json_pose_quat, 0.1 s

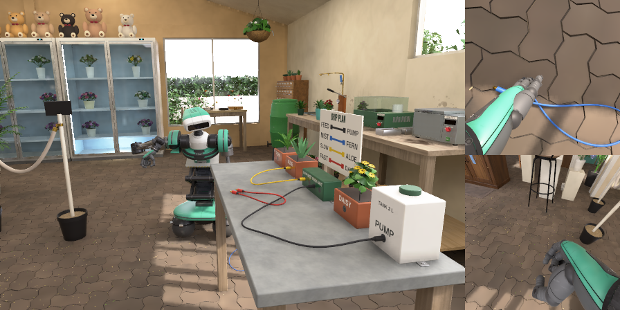R 535 -317 752, 42 20 -88, 9 -98 -18, 13, tips 17 27 107, 17 67 108, 6 43 75, -10 40 66, -21 39 60. L 346 305 75, 75 -21 -62, 47 -49 74, 34, tips 56 -104 74, 27 -143 96, 6 -162 90, -18 -146 97, -40 -123 85. Base. Camera 2790 422 1324, -98 -5 -21, -5 100 -2
{"right": {"position": [0.535, -0.317, 0.752], "rotation": [0.098, -0.970, -0.024, -0.220], "gripper": 0.013, "thumb": [0.017, 0.027, 0.107], "index": [0.017, 0.067, 0.108], "middle": [0.006, 0.043, 0.075], "ring": [-0.010, 0.040, 0.066], "little": [-0.021, 0.039, 0.060]}, "left": {"position": [0.346, 0.305, 0.075], "rotation": [0.296, 0.802, 0.408, 0.319], "gripper": 0.034, "thumb": [0.056, -0.104, 0.074], "index": [0.027, -0.143, 0.096], "middle": [0.006, -0.162, 0.090], "ring": [-0.018, -0.146, 0.097], "little": [-0.040, -0.123, 0.085]}, "base": [0.000, 0.000, 0.000]}

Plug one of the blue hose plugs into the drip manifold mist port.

{"right": {"position": [0.535, -0.317, 0.751], "rotation": [0.097, -0.970, -0.024, -0.220], "middle": [0.006, 0.044, 0.075], "ring": [-0.010, 0.040, 0.067]}, "left": {"position": [0.358, 0.300, 0.082], "rotation": [0.318, 0.791, 0.406, 0.330], "gripper": 0.019, "thumb": [0.055, -0.104, 0.075], "index": [0.027, -0.144, 0.096], "middle": [0.002, -0.144, 0.110], "ring": [-0.018, -0.145, 0.097]}}
